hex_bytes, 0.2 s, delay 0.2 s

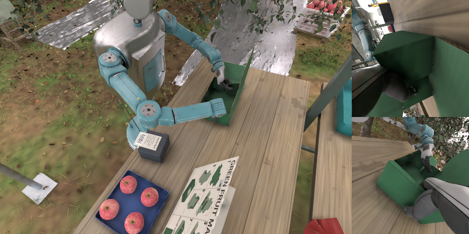R 162 782 607, -2 100 -2, 44 2 90, 10, tips 15 35 123, 21 60 125, 4 60 123. L 285 755 808, 78 49 -40, 45 1 89, 0, tips 16 -38 124, 20 -50 125, 8 -49 125. Base. Camera 810, -5 78 63, 100 6 0

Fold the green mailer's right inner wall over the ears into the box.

80780D6A97117F57FCCE18017D380D80181380680080E80D800800800800800800FFC800800800800800800800800800800800800
